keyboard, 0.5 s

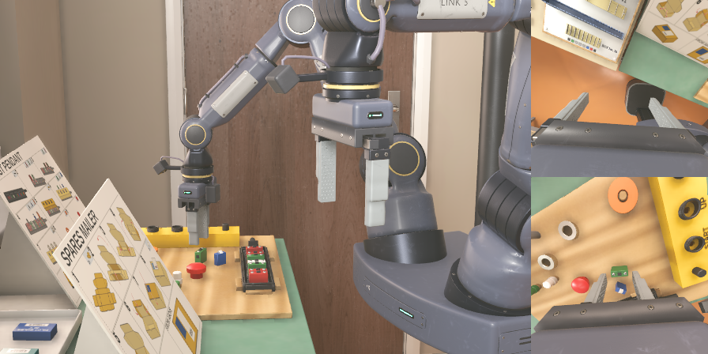R -144 451 1577, 0 100 0, 28 0 96, 46. L 95 205 852, 0 100 0, -36 0 93, 110. Base. Camera 523, 0 20 98, 100 0 0

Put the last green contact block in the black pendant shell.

R> f7 s1
